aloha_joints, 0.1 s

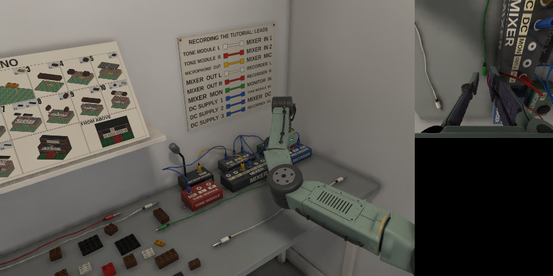R joints -3 87 69 65 -81 -102 41, 793 -323 75, 2 -11 -99, 98 -20 4, 20. Torso joints 579. Base. Camera 226 595 706, 66 -61 -43, -70 -71 -8
[-0.051, 1.526, 1.199, 1.143, -1.408, -1.785, 0.714, 0.17, 0.579, 0.000, 0.000, 0.000]

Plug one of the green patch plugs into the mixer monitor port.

[-0.052, 1.520, 1.203, 1.147, -1.402, -1.780, 0.715, 0.17, 0.579, 0.000, 0.000, 0.000]
